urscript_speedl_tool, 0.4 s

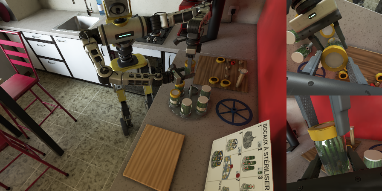R 206 664 794, 92 11 37, 37 0 -93, 57. L 204 599 793, 0 100 0, 32 0 95, 57. Base. Camera 1725, -7 73 68, 99 10 0

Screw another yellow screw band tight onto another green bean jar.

speedl(in_tool([0.000, 0.000, 0.000, 0.00, 0.00, 0.00]), a=5) # right
rq_move(155) # right
speedl(in_tool([0.000, -0.001, 0.001, -0.01, 0.00, 2.03]), a=5) # left
rq_move(152) # left
set_base([0.000, 0.000, 0.000])
